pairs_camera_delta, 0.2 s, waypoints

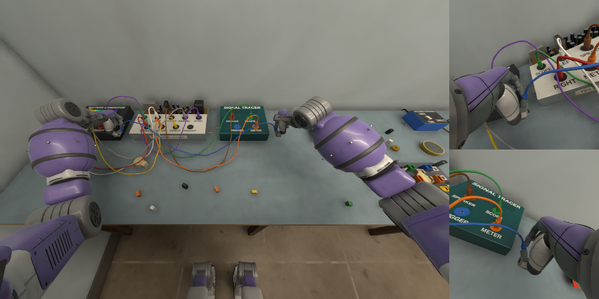R 215 -75 624, -9 57 82, 12 -81 57, 1, tips 18 35 106, 18 57 108, 7 45 63, -10 43 56. L -429 -74 624, 10 56 82, 20 80 -57, 1, tips 18 -35 106, 20 -58 108, 6 -46 62, -10 -43 55. Base. Head 0 55. Camera 1324, 0 -57 -82

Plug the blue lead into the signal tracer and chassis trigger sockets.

R: position x=-10 y=+16 z=+22 rotation rx=+0.5 ry=+0.0 rz=+0.0 grip=-1 thumb thumb_x=+1 thumb_y=+9 thumb_z=-5 index index_x=+2 index_y=-9 index_z=-6 middle middle_x=+0 middle_y=+0 middle_z=+0 ring ring_x=+0 ring_y=+0 ring_z=+0 | L: position x=+12 y=+16 z=+22 grip=-1 thumb thumb_x=+1 thumb_y=-9 thumb_z=-5 index index_x=+0 index_y=+9 index_z=-5 middle middle_x=+0 middle_y=+0 middle_z=+0 ring ring_x=+0 ring_y=+0 ring_z=+0 | base forward=+0 left=+0 turn_left=+0.0
